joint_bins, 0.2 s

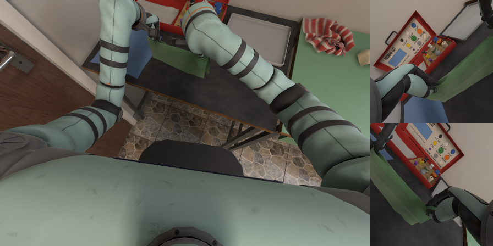R joints 59 13 -46 102 74 -147 133, 485 8 140, -1 0 -100, 98 -21 -1, 1, tips 11 39 101, 19 48 106, 4 55 105. L joints 38 14 -2 109 60 -125 51, 535 184 142, -1 0 -100, -98 21 1, 0, tips 10 -38 103, 19 -43 106, 4 -53 104. Torso joints 252. Base. Head 8 66. Camera 110 9 548, 29 6 -95, 14 -99 -2

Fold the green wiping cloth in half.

128 128 128 127 127 130 127 0 128 128 128 128 128 128 128 128 128 128 128 128 127 127 129 127 0 128 128 128 128 128 128 128 128 128 128 128 128 128 128 128
